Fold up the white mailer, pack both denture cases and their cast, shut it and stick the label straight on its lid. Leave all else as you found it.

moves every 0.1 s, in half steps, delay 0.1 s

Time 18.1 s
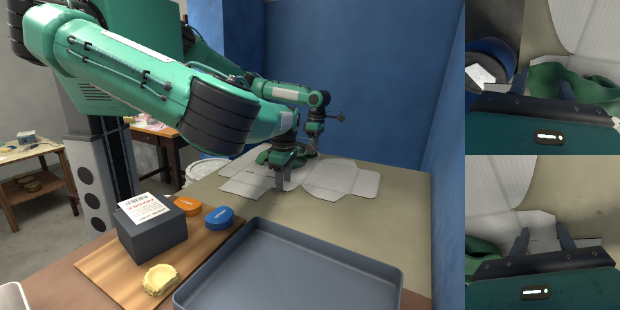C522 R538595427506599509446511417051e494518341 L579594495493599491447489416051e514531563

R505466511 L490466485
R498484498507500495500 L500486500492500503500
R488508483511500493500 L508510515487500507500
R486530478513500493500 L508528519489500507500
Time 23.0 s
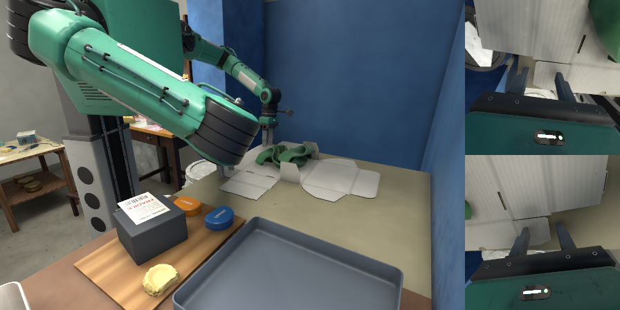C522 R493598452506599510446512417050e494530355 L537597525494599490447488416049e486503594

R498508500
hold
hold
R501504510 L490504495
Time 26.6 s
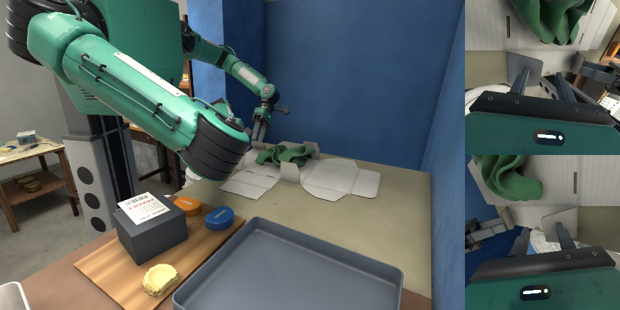C522 R507587476534579552457562434050e489538355 L522586502467579448459438433050e486503594

R507534513513500493500 L490534485487498507500
R502522504507500495500 L493522493
hold
R498504500
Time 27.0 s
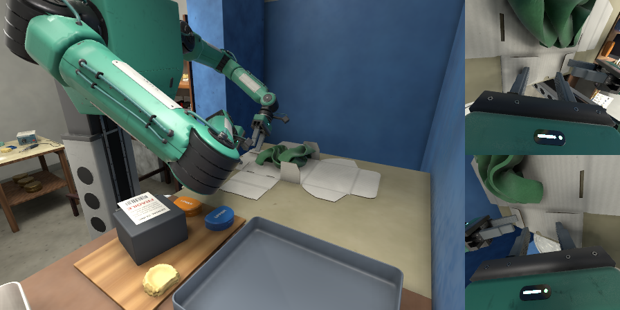C522 R508592478537574556459567438049e486543355 L521590500466575443461434436049e486507593

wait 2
R498498500 L496498500
R495470491493500505500 L501472506506500499500
R486440482487500509500 L508440517513500493500
R475420467481500512500 L517418530522500486500
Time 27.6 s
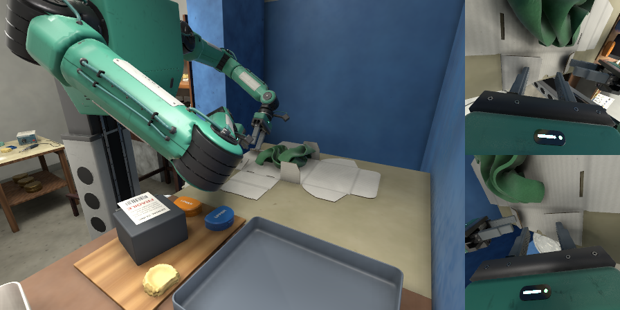C522 R508586477534578552457563435050e489538355 L522585502467578446460437433050e486501595

R473424453476500518484 L520422538524500482484
R499446436479496524500 L515452534515494469500
R528472421485494531500 L505484525502490458500
R543484414489494533500 L498496516495488451500
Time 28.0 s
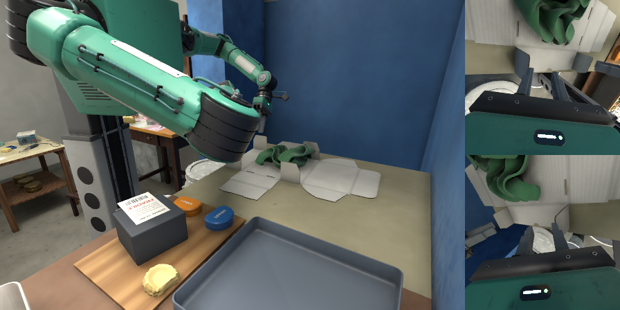C522 R508575464519589541449545426034e495524348 L526575509488588454451455426034e481482598

R545484416491494531500 L498496516495488451500
R539488432493494527500 L497494514494490459500
R534492447494494523500 L495494510496492465500e482460500
R535494455494496519500 L497496510497492470500e473486507
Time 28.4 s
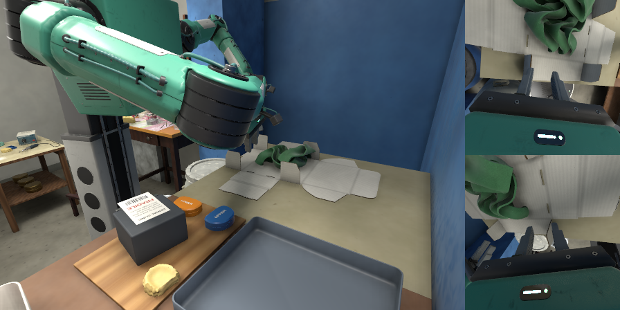C522 R518572448496593536444528422034e494515339 L526574512522585452444470422034e477466597

R534498459494496517500 L497496508497494472500e467506511
R534502467496496518500 L495496508497494474500
R535502471496498516500 L495496506497494476500
R535502473494498515500 L497498506499496476500
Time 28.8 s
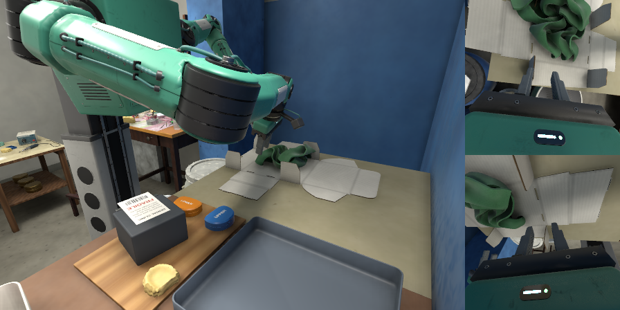C522 R525573441485593534443520420034e494514338 L526574514538579451443478421034e468469600

R537504476494496515500 L497500508499496476500e461532510
R538506480494496515500 L497502506499494476500e461536510
R540508482494498515500 L498504504499494476500e463540508
R540508482497498514500 L498504504499494474500e463540508
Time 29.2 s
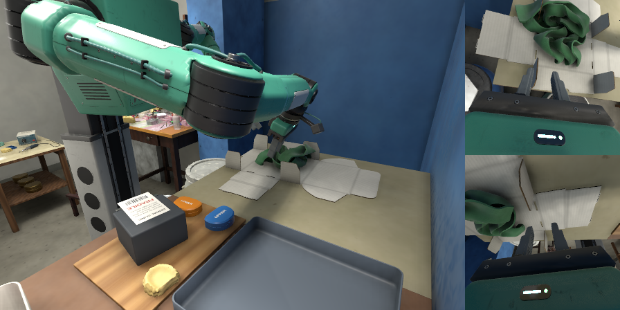C522 R533574437473591530443510418034e496514343 L526574516554569452444487418034e459477603

R546508479497496514500 L499506506499492472500e469540507
R557512476495496514500 L502506504498492466500e479548504
R563518476495498514500 L502510502496492463500
R546540487497500510500 L496524502497494476500e545524497
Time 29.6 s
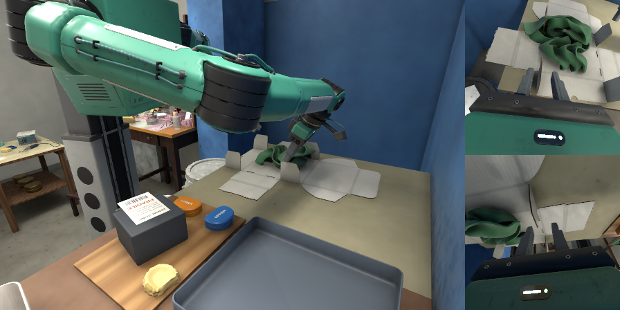C522 R545577432462589526445501417034e500514352 L527576517571553455447498415034e453486603

R520562498 L488542503e585504491
R502562504 L488542501e584502489
R489544507 L494530499
R483526506 L496516498
